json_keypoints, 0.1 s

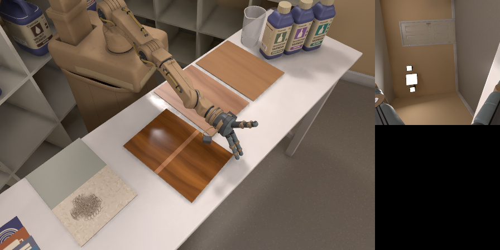R 665 -260 971, 94 -33 -10, -9 4 -100, 106, tips 0 -93 100, 10 93 101, -10 93 101. Camera 669 -721 1650, -24 54 -81, 91 41 0
{"arm": {"points": [552.4, -220.8, 982.8, 670.7, -262.7, 1033.7, 659.3, -258.3, 908.4], "thumb": [0.0, -93.2, 99.6], "index": [9.7, 93.3, 101.0], "middle": [-9.7, 93.5, 100.8]}}

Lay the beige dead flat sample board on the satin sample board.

{"arm": {"points": [551.0, -220.7, 972.4, 670.7, -261.8, 1020.9, 656.8, -256.8, 895.8], "thumb": [0.0, -93.7, 99.9], "index": [9.7, 94.3, 100.9], "middle": [-9.7, 94.1, 100.4]}}
